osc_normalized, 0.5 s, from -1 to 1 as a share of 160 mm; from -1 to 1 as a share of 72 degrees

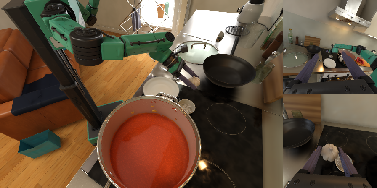R 577 -469 126, 62 -53 -58, -65 -76 0, 56. L 334 67 427, 47 -87 -13, -80 -48 37, 80. Camera 248 -823 575, 13 63 -77, 96 -28 -7

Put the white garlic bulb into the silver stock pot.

[-0.122, -0.084, 0.130, 0.000, 0.002, -0.025, -0.27, 0.000, 0.000, 0.000, 0.000, 0.000, 0.000, -1.00]
